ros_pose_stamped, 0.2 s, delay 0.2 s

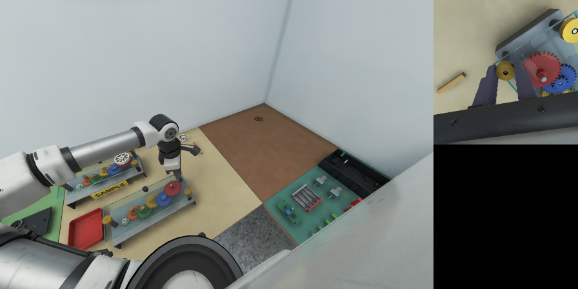R 605 -40 109, 1 0 -100, -96 27 -1, 25. Base. Camera 243 -35 592, 64 -31 -71, -43 -90 0
pose: {position: {x: 0.6049, y: -0.0396, z: 0.1090}, orientation: {x: -0.606, y: 0.796, z: -0.001, w: 0.003}}
gripper: {position: 0.0245}
base: {forward: 0.0000, left: 0.0000, turn_left: 0.000}

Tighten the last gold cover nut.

pose: {position: {x: 0.6041, y: -0.0392, z: 0.1090}, orientation: {x: -0.204, y: 0.979, z: 0.001, w: 0.000}}
gripper: {position: 0.0000}
base: {forward: 0.0001, left: 0.0001, turn_left: 0.000}
